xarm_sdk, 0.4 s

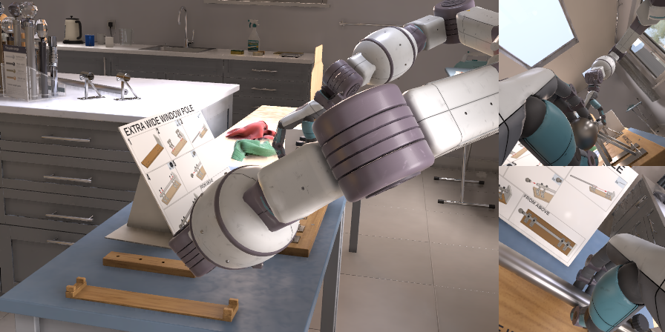R 683 -208 112, 0 0 -100, 98 21 0, 22, tips 21 37 152, 33 79 155, 9 79 154. L 591 235 106, 11 -86 -50, 2 50 -87, 54, tips 22 -21 154, 34 -95 155, 9 -95 154. Base. Camera 93 1379 533, 40 -88 -26, -91 -42 3
right.set_servo_cartesian([683.0, -208.2, 111.8, -179.8, -0.1, 101.9])
right.set_gripper_position(155)
right.move_thumb(20.6, 37.1, 152.5)
right.move_index(33.3, 79.4, 154.6)
right.move_middle(9.0, 79.1, 153.9)
left.set_servo_cartesian([591.4, 234.9, 106.2, -119.8, 3.8, -175.2])
left.set_gripper_position(387)
left.move_thumb(21.6, -20.8, 153.5)
left.move_index(34.0, -95.5, 154.8)
left.move_middle(9.1, -95.5, 154.4)
base.move(0.0, 0.0, 0.0)

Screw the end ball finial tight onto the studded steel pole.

right.set_servo_cartesian([684.4, -212.3, 111.4, -179.9, 0.0, 101.6])
right.set_gripper_position(49)
right.move_thumb(20.3, 61.2, 144.4)
right.move_index(32.3, 69.5, 151.3)
right.move_middle(7.9, 64.8, 147.8)
left.set_servo_cartesian([592.5, 233.6, 104.4, -113.7, -43.9, -177.2])
left.set_gripper_position(371)
left.move_thumb(21.5, -22.8, 153.5)
left.move_index(34.0, -93.5, 154.8)
left.move_middle(9.1, -93.5, 154.4)
base.move(0.0, 0.1, 0.0)
